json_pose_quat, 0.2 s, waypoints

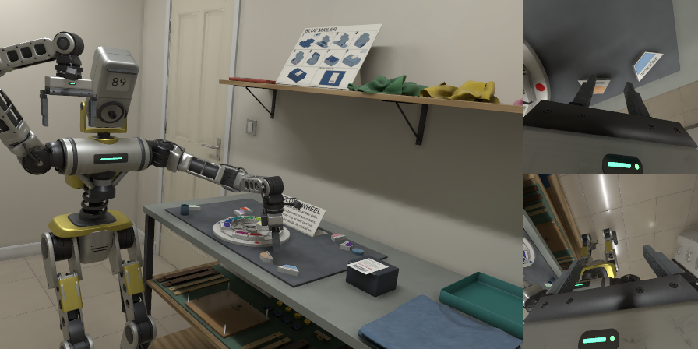R 283 -190 450, 0 0 -100, 0 -100 0, 110. L 555 397 74, 9 13 -99, 79 -61 -1, 51. Base. Camera 1523 -562 598, -73 65 -20, 65 76 9
{"right": {"position": [0.283, -0.190, 0.450], "rotation": [0.000, -1.000, 0.000, -0.001], "gripper": 0.110}, "left": {"position": [0.555, 0.397, 0.074], "rotation": [0.038, -0.896, -0.438, -0.068], "gripper": 0.051}, "base": [0.000, 0.000, 0.000]}

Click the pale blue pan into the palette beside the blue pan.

{"right": {"rotation": [0.001, -1.000, 0.000, 0.000]}, "left": {"position": [0.609, 0.394, 0.066], "rotation": [0.030, -0.946, -0.309, -0.095]}}
